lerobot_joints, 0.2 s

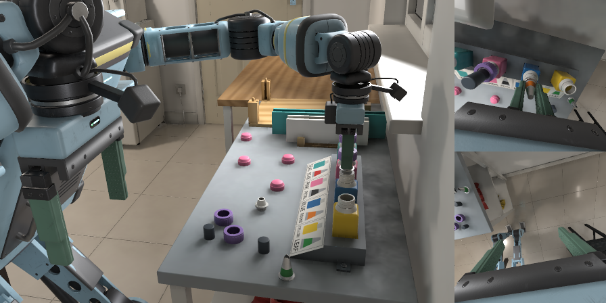R joints 134 72 -72 132 115 -110 65, 340 -314 271, 0 0 -100, 0 -100 0, 110. L joints 122 24 -90 73 93 -91 48, 611 145 136, 0 -1 -100, -2 -100 1, 20. Torso joints 372. Base. Camera 581 -666 515, -23 88 -41, 97 23 -5
{"right_j1.pos": 133.6, "right_j2.pos": 72.1, "right_j3.pos": -72.0, "right_j4.pos": 131.6, "right_j5.pos": 115.1, "right_j6.pos": -109.8, "right_j7.pos": 64.7, "right_grip.pos": 100, "left_j1.pos": 122.1, "left_j2.pos": 23.8, "left_j3.pos": -90.4, "left_j4.pos": 72.7, "left_j5.pos": 92.5, "left_j6.pos": -90.8, "left_j7.pos": 47.8, "left_grip.pos": 19, "t1.pos": 371.8, "forward.pos": 0.0, "left.pos": 0.0, "turn_left.pos": 0.0}

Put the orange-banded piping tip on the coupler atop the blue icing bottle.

{"right_j1.pos": 133.6, "right_j2.pos": 72.1, "right_j3.pos": -72.0, "right_j4.pos": 131.6, "right_j5.pos": 115.1, "right_j6.pos": -109.8, "right_j7.pos": 64.7, "right_grip.pos": 100, "left_j1.pos": 121.6, "left_j2.pos": 23.9, "left_j3.pos": -90.5, "left_j4.pos": 72.7, "left_j5.pos": 92.1, "left_j6.pos": -90.4, "left_j7.pos": 47.9, "left_grip.pos": 11, "t1.pos": 371.8, "forward.pos": 0.0, "left.pos": 0.0, "turn_left.pos": 0.0}
